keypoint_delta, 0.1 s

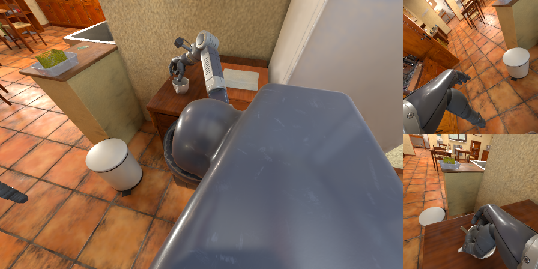R -138 384 676, -40 89 -23, -56 -4 82, 15, tips 18 26 106, 17 67 108, 7 44 74, -10 40 66, -21 39 60. L -390 285 104, 0 100 0, 96 0 -27, 96, tips 15 12 123, 21 -106 124, 4 -106 125, -13 -107 122, -28 -104 102. Camera 471, 0 76 64, 100 0 0

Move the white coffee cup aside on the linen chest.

R502472497512508511505505517t500500500i500499500m500499499r500500500l501500500 L500500500500500500500500500
